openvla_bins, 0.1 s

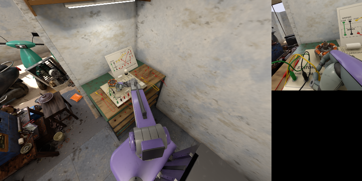R -212 -6 980, -63 73 25, -53 -64 55, 0, tips 20 37 105, 20 55 103, 7 32 71, -8 29 65, -17 31 57. Base. Head -42 50. Camera 1673, 0 -65 -76

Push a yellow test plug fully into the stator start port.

128 128 129 128 128 128 0 128 128 128 128 128 128 128 128 128 128 128 128 128 128 128 128 128 128 128 128
